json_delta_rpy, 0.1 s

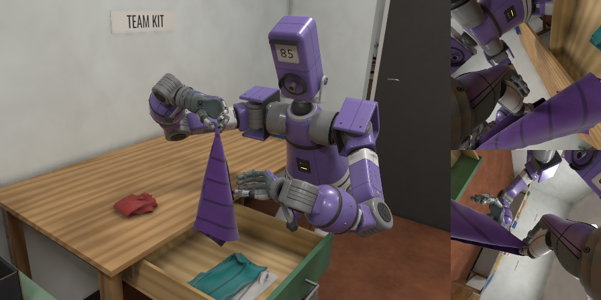R 545 -41 1186, 60 75 -28, -78 63 0, 0, tips 17 40 125, 21 50 125, 7 45 124, -12 47 122. L 497 4 1001, 25 -94 -25, 97 26 0, 25, tips 15 -27 124, 21 -67 125, 4 -67 125, -12 -68 121. Base. Camera 1351 531 1491, -78 -53 -35, -57 82 3

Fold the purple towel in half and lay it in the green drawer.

{"left": {"position": {"x": 1.3, "y": -6.4, "z": -0.7}, "grip": 0.27}}
